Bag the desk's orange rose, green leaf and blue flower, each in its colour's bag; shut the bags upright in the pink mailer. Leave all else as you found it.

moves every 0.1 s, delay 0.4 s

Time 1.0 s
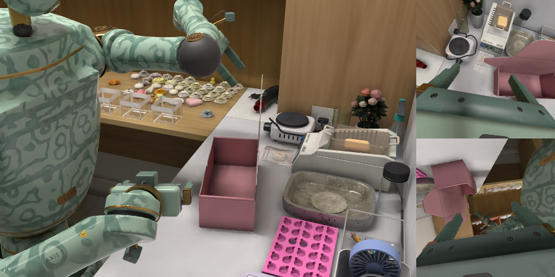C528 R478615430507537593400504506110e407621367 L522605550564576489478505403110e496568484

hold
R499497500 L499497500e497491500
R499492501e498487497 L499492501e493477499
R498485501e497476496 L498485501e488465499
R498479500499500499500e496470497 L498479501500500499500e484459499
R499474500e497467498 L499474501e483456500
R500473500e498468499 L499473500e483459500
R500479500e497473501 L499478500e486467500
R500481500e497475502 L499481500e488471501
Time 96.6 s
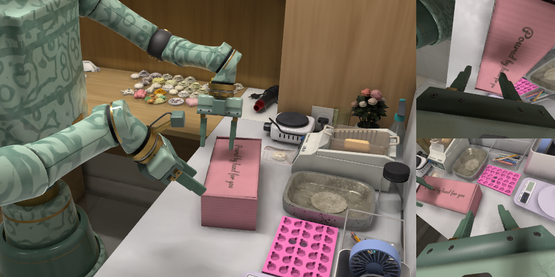C528 R497620442567571523533500405054e423573367 L506633503492594466599505489062e465588577

L501489526
hold
hold
L500500499
hold
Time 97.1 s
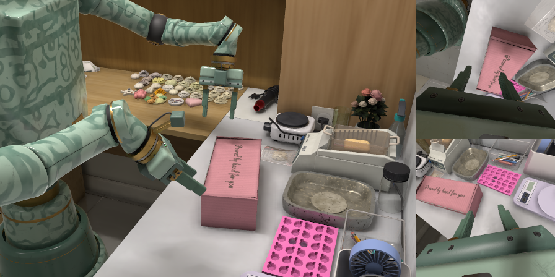C528 R497620442567571523533500405054e423573367 L507623525492594466599505489062e461581593

hold
hold
hold
hold
hold
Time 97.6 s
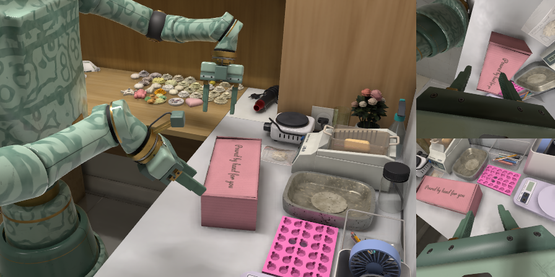C528 R497620442567571523532500405054e423573367 L507622527491594466599505489062e460580594

hold
hold
hold
hold
hold
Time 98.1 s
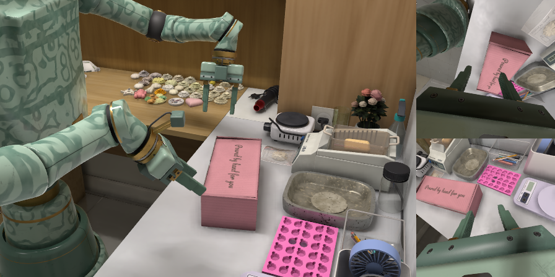C528 R497620442567571523533500405054e423573367 L507622527491594466599505489062e460580594

hold
hold
hold
hold
hold
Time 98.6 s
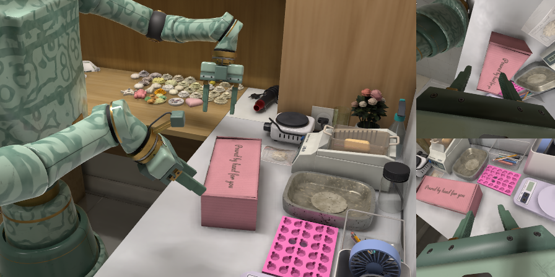C528 R497620442567571523533500405054e423573367 L507622527491594466599505489062e460580594

done
